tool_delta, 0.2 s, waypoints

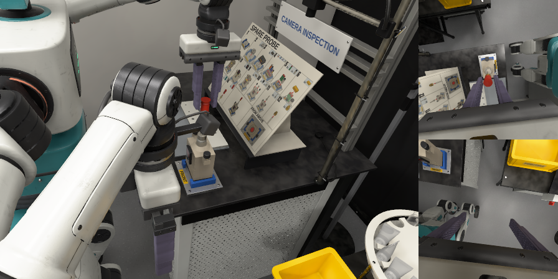R -53 429 283, 0 100 0, 36 0 -93, 128. L 27 385 622, 1 100 0, -94 1 -35, 33. Base. Camera 653, 6 63 78, 100 -9 0

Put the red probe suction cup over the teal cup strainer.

R500500500 L498500485500500500500 B500500500
